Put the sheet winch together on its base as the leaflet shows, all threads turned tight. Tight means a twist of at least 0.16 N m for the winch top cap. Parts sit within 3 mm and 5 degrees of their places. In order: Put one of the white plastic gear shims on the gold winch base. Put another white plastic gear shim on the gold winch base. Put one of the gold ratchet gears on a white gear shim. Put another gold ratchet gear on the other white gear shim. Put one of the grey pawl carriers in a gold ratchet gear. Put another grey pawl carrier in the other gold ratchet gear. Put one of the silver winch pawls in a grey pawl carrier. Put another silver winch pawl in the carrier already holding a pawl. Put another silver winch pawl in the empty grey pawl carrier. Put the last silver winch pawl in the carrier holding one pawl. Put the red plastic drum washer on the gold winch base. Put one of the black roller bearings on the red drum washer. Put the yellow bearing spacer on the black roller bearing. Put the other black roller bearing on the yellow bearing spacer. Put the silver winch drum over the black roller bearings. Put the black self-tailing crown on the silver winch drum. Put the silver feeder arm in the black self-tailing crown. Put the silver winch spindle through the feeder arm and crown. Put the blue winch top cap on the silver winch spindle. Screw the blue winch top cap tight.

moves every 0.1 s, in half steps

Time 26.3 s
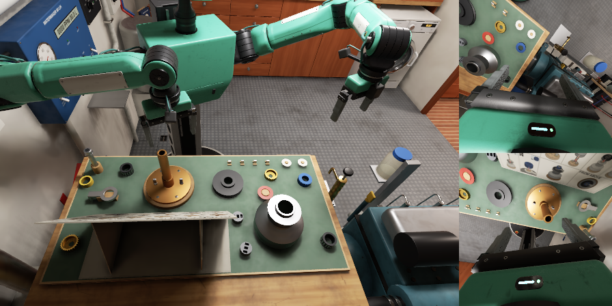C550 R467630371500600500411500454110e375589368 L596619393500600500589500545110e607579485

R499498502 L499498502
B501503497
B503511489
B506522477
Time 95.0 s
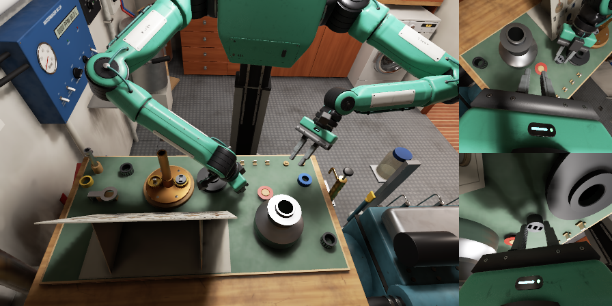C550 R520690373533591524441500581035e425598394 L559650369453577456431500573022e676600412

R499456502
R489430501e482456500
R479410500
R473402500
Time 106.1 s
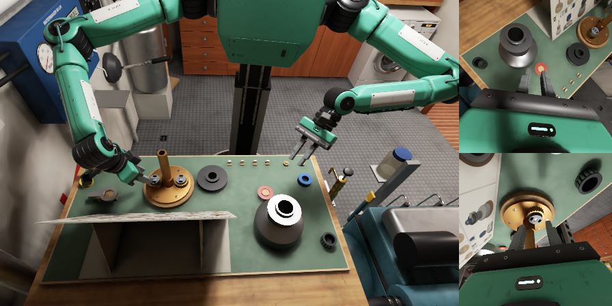C550 R442672367535589530435500576043e387594432 L559650369453577456431500573022e676600412

R500498503e506546511
Re508546512
Re512548508
Re513550509
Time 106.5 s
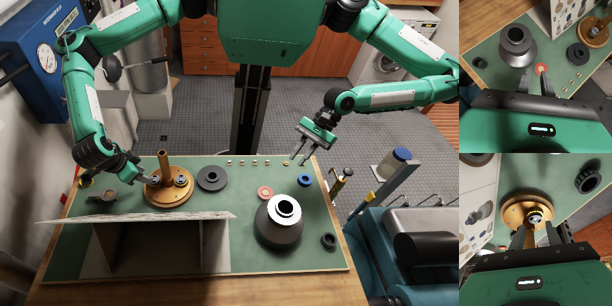C550 R442672367536588530436500576043e388604436 L559650369453577456431500573022e676600412

Re516550509
Re519552509
Re522552506
Re524552505
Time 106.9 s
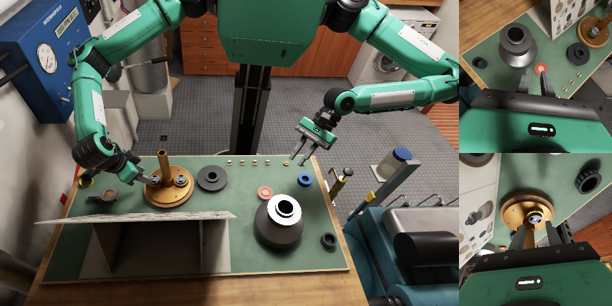C550 R442672367536588530436500576043e392615438 L559650369453577456431500573022e675600412

R502498501e529556504
Re524542503
hold
R500498503
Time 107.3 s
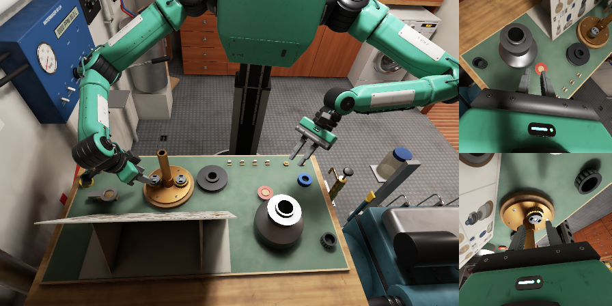C550 R442672367536588530436500576043e396623440 L559650369453577456431500573022e675599412

hold
hold
R501484520501504498479
R503468542503508497500
R504454565504514495500
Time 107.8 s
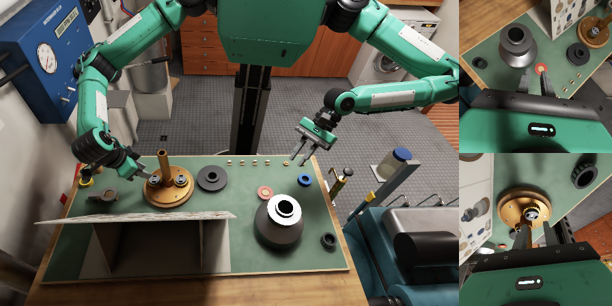C550 R442669371537588530438500578022e393621444 L559650369453577456431500573022e675599412

R510446580505520491500
R526448586506522490500
R544456586506522490500
R565472578506522490500
